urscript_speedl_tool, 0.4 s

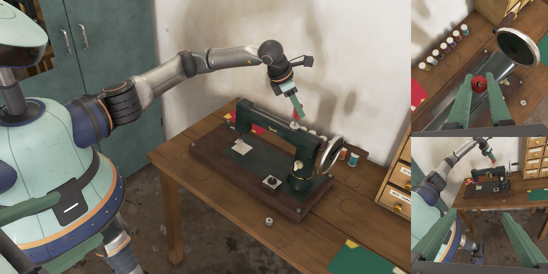R -190 409 313, 42 43 80, 76 32 -57, 80. L 292 618 888, 50 87 4, 9 0 -100, 22. Camera 928, 0 63 78, 100 0 0

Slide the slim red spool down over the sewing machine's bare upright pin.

speedl(in_tool([0.000, 0.000, 0.000, 0.00, 0.00, 0.00]), a=5) # right
rq_move(0) # right
speedl(in_tool([-0.012, 0.000, 0.021, 0.00, 0.00, 0.00]), a=5) # left
rq_move(255) # left
